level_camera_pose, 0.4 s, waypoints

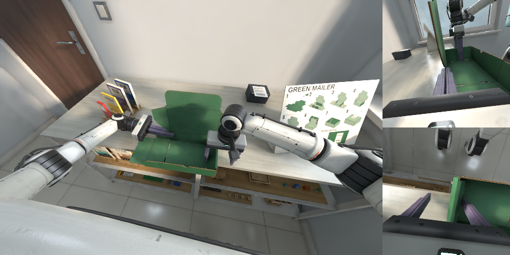R 121 514 260, 0 100 0, -99 0 16, 100. L -94 482 379, 97 17 -16, -16 0 -99, 2. Base. Head 11 49. Camera 1315, 0 75 66, 100 0 0
R530629315500600500401500516100 L477621345597517484484500401002 B500500500 E500500

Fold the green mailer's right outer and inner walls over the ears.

R527627316500600500401500516060 L476621345597517484484500401000
